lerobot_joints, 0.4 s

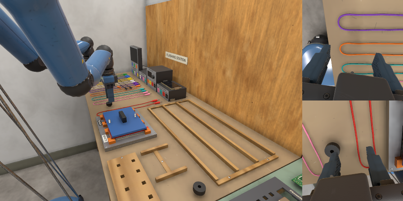R joints -34 20 82 0 -102 65, 473 53 55, 0 -1 -100, -51 -86 1, 48. L joints 12 24 79 0 -103 38, 570 317 77, 0 0 -100, 76 -65 0, 76. Torso joints 688. Base. Camera -53 -600 405, 73 54 -42, 59 -81 -2
{"right_j1.pos": -34.5, "right_j2.pos": 19.9, "right_j3.pos": 81.8, "right_j4.pos": -0.3, "right_j5.pos": -102.1, "right_j6.pos": 64.8, "right_grip.pos": 51, "left_j1.pos": 11.7, "left_j2.pos": 24.1, "left_j3.pos": 79.4, "left_j4.pos": -0.1, "left_j5.pos": -103.2, "left_j6.pos": 37.7, "left_grip.pos": 81, "t1.pos": 688.1, "forward.pos": 0.0, "left.pos": 0.0, "turn_left.pos": 0.0}

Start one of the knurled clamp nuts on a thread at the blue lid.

{"right_j1.pos": -36.8, "right_j2.pos": 26.4, "right_j3.pos": 69.0, "right_j4.pos": 0.0, "right_j5.pos": -95.1, "right_j6.pos": 46.1, "right_grip.pos": 51, "left_j1.pos": 11.7, "left_j2.pos": 24.0, "left_j3.pos": 79.5, "left_j4.pos": -0.1, "left_j5.pos": -103.3, "left_j6.pos": 37.7, "left_grip.pos": 81, "t1.pos": 688.0, "forward.pos": 0.0, "left.pos": 0.0, "turn_left.pos": 0.0}
